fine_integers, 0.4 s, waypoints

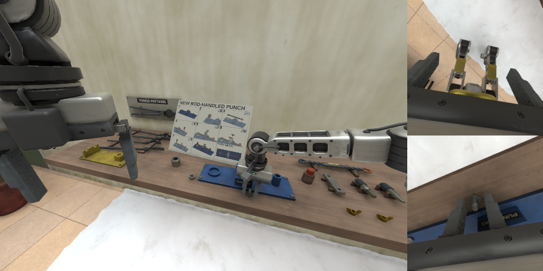R 418 -330 845, -1 0 -100, 71 71 0, 30. L 334 74 1109, 0 0 -100, 0 -100 0, 110. Base. Camera 126 -32 1254, 85 -32 -42, -35 -94 0
41802,-33015,84474,-11972,-28992,41,3009,33356,7368,110882,31411,7,5,11000,0,0,0

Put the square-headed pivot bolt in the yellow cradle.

41790,-33022,84170,-11977,-29001,28,10,33352,7373,110883,31411,7,5,11000,-6,0,0
